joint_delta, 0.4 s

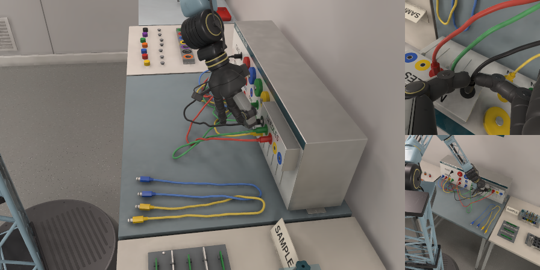R joints 0 76 -40 112 -26 -25 -58, 573 -452 997, 23 -49 -84, 26 86 -44, 6, tips 0 -16 158, 30 119 162, 0 13 160, -30 125 157. Torso joints 858. Camera 35 -1026 1566, 44 65 -62, 84 -54 3

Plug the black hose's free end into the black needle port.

R501495502494495510502494t500504499i500502498m500492497r500496503
